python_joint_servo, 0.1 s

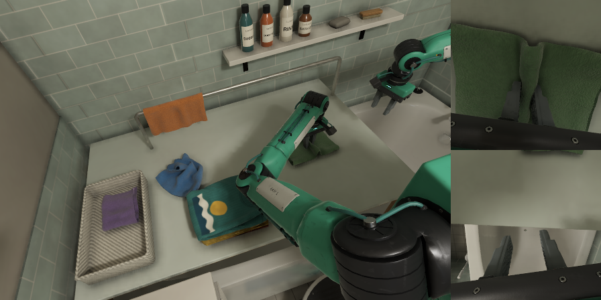R joints 110 45 -123 110 -87 64 -43, 563 -225 166, 9 3 -100, 96 25 9, 39. L joints 55 11 -65 77 53 -97 60, 619 8 19, -1 0 -100, -6 100 0, 15. Torso joints 697. Base. Camera 4 440 820, 66 -10 -74, -29 -95 -13
right.servo_j([1.926, 0.777, -2.146, 1.928, -1.511, 1.121, -0.747])
right.gripper.move(0.039)
left.servo_j([0.959, 0.191, -1.133, 1.351, 0.921, -1.689, 1.042])
left.gripper.move(0.015)
torso.move(0.697)
base.move(0.000, 0.000, 0.000)

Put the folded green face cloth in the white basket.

left.servo_j([0.957, 0.193, -1.134, 1.350, 0.920, -1.687, 1.039])
left.gripper.move(0.013)
